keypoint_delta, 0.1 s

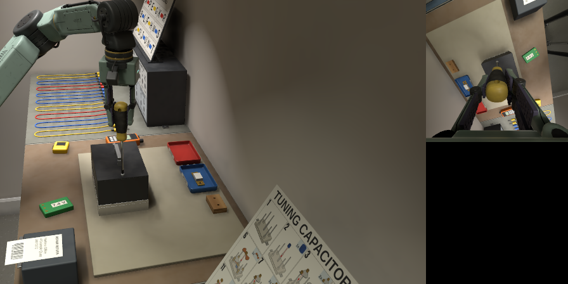R -193 460 1015, 1 100 3, -100 1 4, 31. Base. Camera 750, 3 45 89, 100 -7 0

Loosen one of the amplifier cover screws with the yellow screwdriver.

R502502500485500517509500484 B500500500
